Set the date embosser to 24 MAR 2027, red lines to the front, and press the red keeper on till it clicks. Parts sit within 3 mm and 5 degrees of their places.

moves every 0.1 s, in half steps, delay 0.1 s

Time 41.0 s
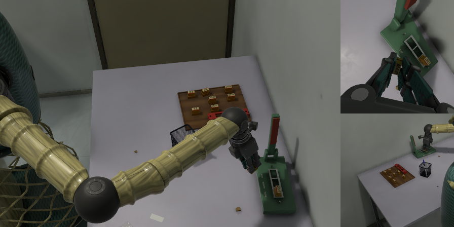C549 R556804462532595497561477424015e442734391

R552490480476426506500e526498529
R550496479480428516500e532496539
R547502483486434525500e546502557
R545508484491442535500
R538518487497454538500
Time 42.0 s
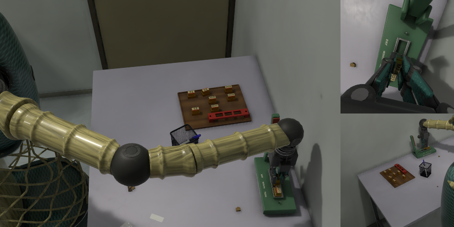C549 R576810453500600500600500502015e462736418

R498498501
hold
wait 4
R499504504
R499510504
R500512502
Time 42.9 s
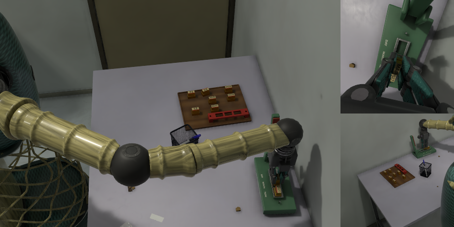C549 R576811454500600500600500502015e462736419

R500512502
R498514501
R498514501
hold
R500500502
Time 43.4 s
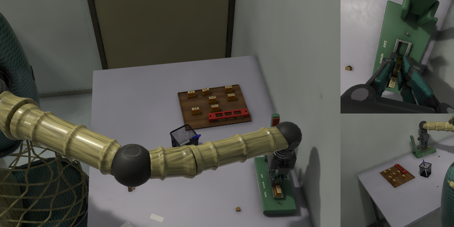C549 R576815454500600500600500502015e462738419

hold
hold
R498500500500498500519
hold
hold
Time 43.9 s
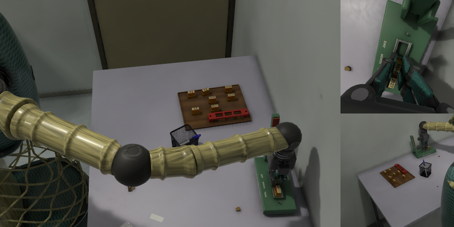C549 R576816454500600499600500502016e462738419

R500498502
hold
hold
R500484502e497502497
R497466503
R485444509499502496500
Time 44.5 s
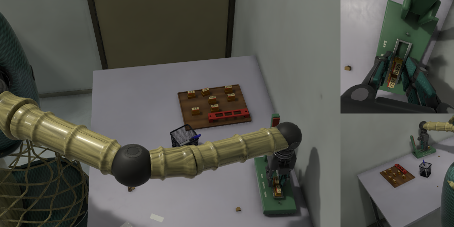C549 R576816454500600499600500503034e462738419

R472430522500506490500
R453436542500510482500e456470434
R438450559498516473500e450484426
R431464572502522467500
R425472587507530465500
